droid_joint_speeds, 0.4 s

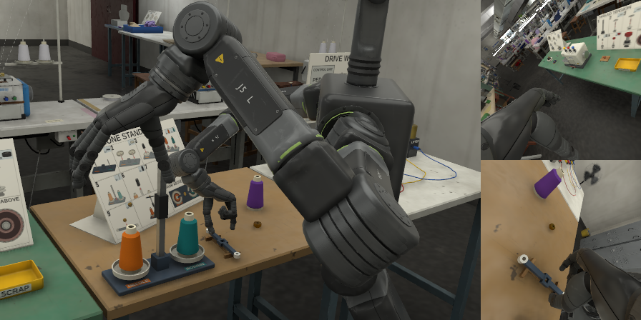R joints 72 42 -103 97 -80 98 10, 293 -219 64, -22 26 -94, -77 -64 0, 32, tips 15 14 124, 15 79 126, 6 43 74, -10 40 66, -21 39 60. L joints 115 91 -74 121 84 -99 43, 332 433 452, 0 -1 -100, -96 -29 1, 96, tips 15 12 123, 21 -106 124, 4 -106 125, -13 -107 122, -28 -104 102. Torso joints 378. Base. Camera 93 1070 711, 12 -94 -32, -99 -15 7

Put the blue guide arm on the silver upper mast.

[-0.04, -0.03, -0.02, -0.04, -0.05, -0.04, 0.01, 0.67, 0.000, 0.002, 0.000, 0.000, 0.000, 0.000, 0.000, 0.000, 0.000, 0.000, 0.000, 0.000, 0.000, 0.000, 0.000, 0.00, 0.00, 0.00, 0.00, 0.00, 0.00, 0.00, 0.00, 0.000, 0.000, 0.000, 0.000, 0.000, 0.000, 0.000, 0.000, 0.000, 0.000, 0.000, 0.000, 0.000, 0.000, 0.000, 0.000, 0.000, 0.000, 0.000]
